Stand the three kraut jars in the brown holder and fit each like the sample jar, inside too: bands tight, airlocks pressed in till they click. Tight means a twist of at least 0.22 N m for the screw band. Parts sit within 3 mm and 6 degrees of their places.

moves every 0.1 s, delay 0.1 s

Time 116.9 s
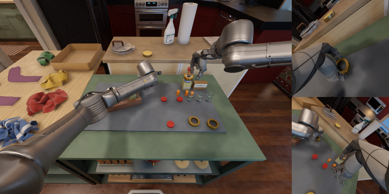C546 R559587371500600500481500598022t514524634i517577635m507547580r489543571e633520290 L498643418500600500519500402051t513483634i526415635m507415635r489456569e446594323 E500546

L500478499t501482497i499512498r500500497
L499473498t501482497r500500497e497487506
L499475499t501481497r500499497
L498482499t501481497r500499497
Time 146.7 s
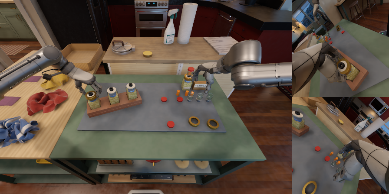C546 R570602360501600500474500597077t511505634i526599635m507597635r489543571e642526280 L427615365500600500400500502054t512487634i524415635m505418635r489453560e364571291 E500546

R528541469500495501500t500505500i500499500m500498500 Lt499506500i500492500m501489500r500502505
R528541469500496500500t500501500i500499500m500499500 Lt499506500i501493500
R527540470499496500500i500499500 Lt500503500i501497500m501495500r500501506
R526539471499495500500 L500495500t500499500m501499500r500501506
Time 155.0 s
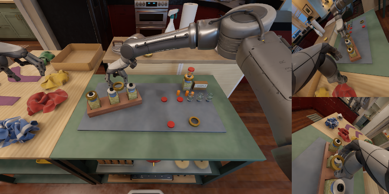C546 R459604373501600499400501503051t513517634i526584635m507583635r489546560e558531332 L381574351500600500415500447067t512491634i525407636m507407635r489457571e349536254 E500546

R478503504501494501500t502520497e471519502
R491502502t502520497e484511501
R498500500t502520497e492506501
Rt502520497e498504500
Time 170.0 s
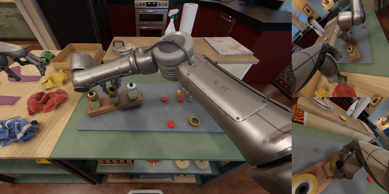C546 R454613374499600499565501576052t513514634i526583635m507583636r489546560e521542326 L381574351500600500415500447067t512491634i525407636m507407635r489457571e349536255 E500546

R501498498501500499500i500501500m500501500
Rt500500499i500502500m500502500
Rt500497500i500504500m500504500
Rt499494500i500508500m500509500r500498504
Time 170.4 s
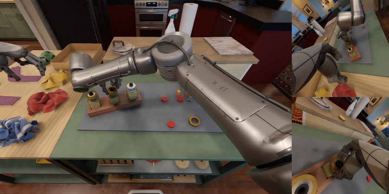C546 R454613374500600500565500576055t512513634i526585635m507584635r489546560e520542325 L381574351500600500415500447067t512491634i525407636m507407635r489457571e349536255 E500546

Rr500497507
Rt500498500i499504500r500498508
R501499499500495500500r500499506
R501499499500482500500t500501500r500500504e514493505
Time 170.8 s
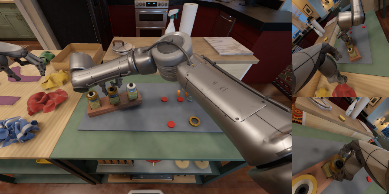C546 R454613374500600500564500577068t512508634i526592635m507593635r489544568e521541326 L381574351500600500415500447067t512491634i525407636m507407635r489457571e349536255 E500546

R501499499500468501500
R502498500500457501500
R502498499500450500500e545491512
R501499499499447500500r500500501
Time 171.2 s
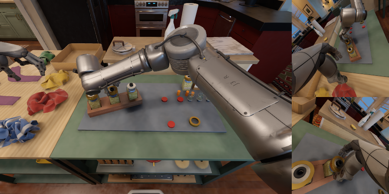C546 R453613374501600500520500598068t512509634i525592635m507593635r489543571e536537330 L381574351500600500415500447067t512491634i525407636m507407635r489457571e349536255 E500546

R500499498499446501500e546498508
R501499498499446502500
R501498498499449502500
R501498499500453501500e518495501
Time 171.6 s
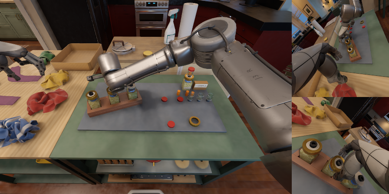C546 R453613374502600500454501589068t512509634i525592635m507593635r489543571e549535332 L381574351500600500415500447067t512491634i525407636m507407635r489457571e349536255 E500546

R501499499500457501500e502483498
R501498500499461501500
R500497500500465502500
R500497499500467502500e505538505
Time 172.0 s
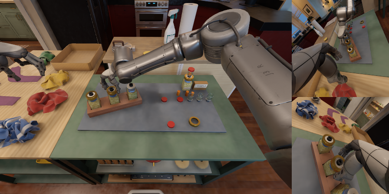C546 R453614374502600500410502544068t512509634i525592635m507593635r489543571e552531332 L381574351500600500415500447067t512491634i525407636m507407635r489457571e348536255 E500546

R501498499500464500500e502566506
R503499500499458500500
R503499499499455500500
R500499497499458500500
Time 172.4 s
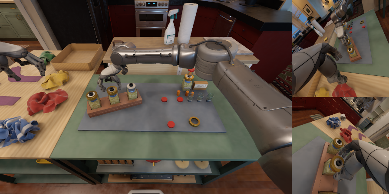C546 R453614374500600501401500483067t512509634i525592635m507593635r489543571e548553333 L381575351500600500415500447067t512491634i525407636m507407635r489457571e348536254 E500546

R500500496499468499500t500502500i500497500m500497500
R501500496499483499500t501506500i500494500m500494500
Rt501509500i500491500m500491500
Rt502511500i500490500m500489500
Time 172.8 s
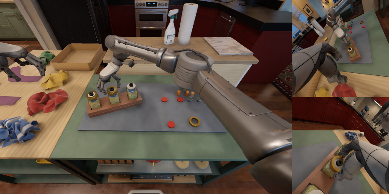C546 R453614374500600500415500448060t512513634i525588635m507589636r489543571e537555331 L381575351500600500415500447067t512491634i525407636m507407635r489457571e349536255 E500546

R502500498t500499500i500489500m500489500
Rt500502500i500499500m500499500
R501500499500505500500t501511498i499498499m500498498r500500498
R502500500501518500500t502521497i499496499m500496498r500500497
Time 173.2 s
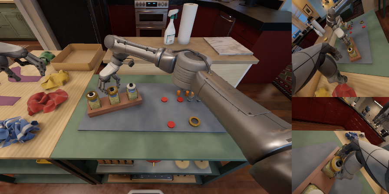C546 R453614373500600500414500449054t512513634i526583636m507583636r489543571e538555331 L381575351500600500415500447067t512491634i525407636m507407635r489457571e349536255 E500546

R503499500501531500500t501520497i499493499m500493498e537493508
R502499499500540500500t501520497i499489499m500490498r500500497
R501499499500544500500t501519498m500489498r500500497e529467503
R501499499501542501500t501518497r500500497
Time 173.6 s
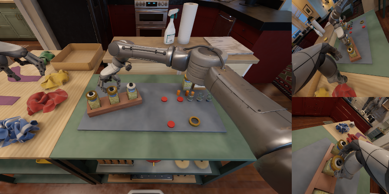C546 R453613374501600500400501493051t513517634i526584635m507584635r489544568e552547333 L381574351500600500415500447067t512491634i525407636m507407635r489457571e348536255 E500546

R501499499501538501500t501519497r500501497e505460498
R502499499500536501500t501519497r500501497e496467497
R502500499500538500500t501520497r500501497
R502500498501540500500t501520497r500501497
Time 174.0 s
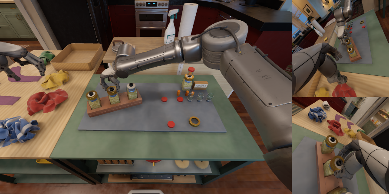C546 R453614374501600499412501547051t513516634i526583636m507583635r489545564e554534333 L381574351500600500415500447067t512491634i525407636m507407635r489457571e349536255 E500546

R501500499501543501500t501520497
R502500499501548500500t501520497r500501498e478508499
R502500499500552500500t501520497r500501499
R501500499501553499500t501520497r500501499e456504494
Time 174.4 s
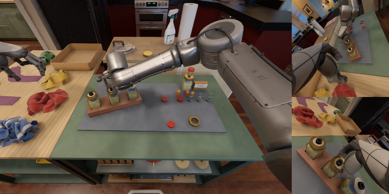C546 R453614374500600499458500591051t513517634i526583636m507583635r489546561e547537332 L381574351500600500415500447067t512491634i525407636m507407635r489457571e348536255 E500546

R501500499500553499500t501520497
R502499499500554498500t501520497m500491498e446507487
R502499499500551498500t502520497
R502499498500543498500t502520497
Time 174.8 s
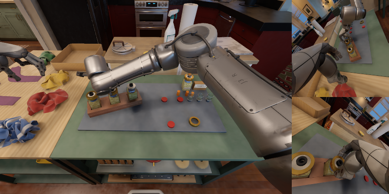C546 R453614374499600499533501594051t513516634i526583636m507583635r489546560e528539328 L381574352500600500415500447067t512491634i525407636m507407635r489457571e349536255 E500546

R502499498500531499500t501511499i499495499m500495499
R502499498500516499500t500501500i500499500m500499500
R502498498t500499500i500501500m500501500
hold
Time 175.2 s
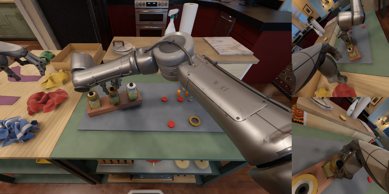C546 R454614374499600500565501576053t513514634i527583636m507583636r489546560e521542325 L381574351500600500415500447067t512491634i525407636m507407635r489457571e349536255 E500546

Ri500501500m500501500
Rt500500499i500501500m500502500
Rt499496500i500505500m500505500
Rt499493500i499509500m500508500r500498505
